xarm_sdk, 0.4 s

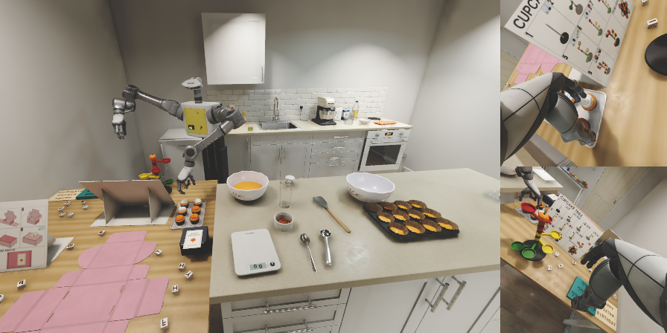R 582 -291 378, 0 0 -100, 82 57 0, 74, tips 11 6 134, 26 95 135, 7 96 135, -11 44 71. L 666 306 124, -26 5 -96, -94 23 27, 73, tips 11 -6 134, 26 -95 135, 7 -95 135, -11 -44 71. Base. Camera 1552 1125 779, -83 -37 -41, -40 92 -1
right.set_servo_cartesian([582.3, -290.8, 378.5, -179.9, 0.2, 124.9])
right.set_gripper_position(603)
right.move_thumb(11.3, 5.9, 133.8)
right.move_index(26.0, 95.5, 135.1)
right.move_middle(7.2, 95.9, 135.0)
right.move_ring(-10.7, 43.6, 71.0)
left.set_servo_cartesian([665.8, 306.1, 124.4, 164.4, -0.5, -103.4])
left.set_gripper_position(600)
left.move_thumb(11.3, -5.9, 134.0)
left.move_index(25.9, -95.3, 135.3)
left.move_middle(6.9, -95.3, 134.9)
left.move_ring(-11.3, -43.9, 70.9)
base.move(0.0, 0.0, 0.0)

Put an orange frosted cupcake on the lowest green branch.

right.set_servo_cartesian([581.6, -290.4, 378.7, -179.9, 0.2, 124.9])
right.set_gripper_position(604)
right.move_thumb(11.4, 5.6, 133.9)
right.move_index(26.0, 95.6, 135.1)
right.move_middle(7.2, 96.1, 135.1)
right.move_ring(-10.7, 43.3, 70.5)
left.set_servo_cartesian([723.7, 395.8, 111.8, 176.1, 0.1, -102.6])
left.move_thumb(11.4, -6.0, 134.0)
left.move_index(25.8, -95.4, 135.3)
left.move_middle(6.8, -95.0, 134.9)
left.move_ring(-11.2, -43.9, 71.0)
